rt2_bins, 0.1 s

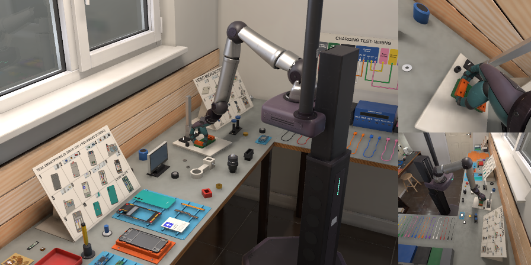R 539 110 40, 0 -3 -100, 99 11 -1, 45, tips 15 16 124, 24 76 125, 6 76 125, -10 43 56, -22 42 51. Base. Camera -903 1639 1053, 62 -66 -42, -73 -68 -1

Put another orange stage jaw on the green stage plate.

0 128 128 129 128 128 128 139 128 123 128 128 131 128 128 131 128 128 128 128 128 128 128 128 128 128
